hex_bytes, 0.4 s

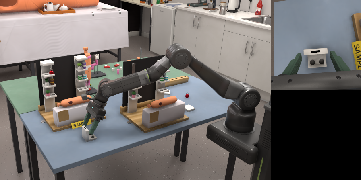R -208 788 1326, -39 89 -24, -52 0 85, 73. Base. Camera 1607, 1 40 92, 100 -3 0

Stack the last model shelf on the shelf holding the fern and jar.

7BB80599C800800800573800800800
